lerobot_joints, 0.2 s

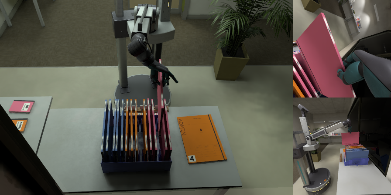R joints 18 108 296 -140 97 70, 818 -120 511, 41 -4 -91, -4 100 -6, 3, tips 20 48 118, 22 68 124, 4 63 123, -16 128 107, -28 76 108. Torso joints 713. Base. Camera 1590 -402 1359, -63 18 -76, 23 97 3
{"j1.pos": 17.5, "j2.pos": 108.3, "j3.pos": 296.5, "j4.pos": -140.2, "j5.pos": 97.3, "j6.pos": 70.4, "grip.pos": 3, "thumb_x.pos": 20.3, "thumb_y.pos": 47.9, "thumb_z.pos": 118.0, "index_x.pos": 22.0, "index_y.pos": 68.5, "index_z.pos": 123.5, "middle_x.pos": 4.1, "middle_y.pos": 63.0, "middle_z.pos": 123.5, "ring_x.pos": -16.0, "ring_y.pos": 128.0, "ring_z.pos": 106.6, "little_x.pos": -27.8, "little_y.pos": 75.8, "little_z.pos": 107.5, "t1.pos": 712.9, "forward.pos": 0.0, "left.pos": 0.0, "turn_left.pos": 0.0}

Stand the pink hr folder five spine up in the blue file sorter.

{"j1.pos": 17.6, "j2.pos": 108.4, "j3.pos": 296.5, "j4.pos": -140.1, "j5.pos": 97.3, "j6.pos": 70.5, "grip.pos": 0, "thumb_x.pos": 23.6, "thumb_y.pos": 76.5, "thumb_z.pos": 96.3, "index_x.pos": 21.1, "index_y.pos": 50.8, "index_z.pos": 120.0, "middle_x.pos": 4.6, "middle_y.pos": 51.3, "middle_z.pos": 118.8, "ring_x.pos": -16.0, "ring_y.pos": 127.9, "ring_z.pos": 106.6, "little_x.pos": -27.8, "little_y.pos": 76.0, "little_z.pos": 107.6, "t1.pos": 713.0, "forward.pos": 38.7, "left.pos": -8.7, "turn_left.pos": 0.0}
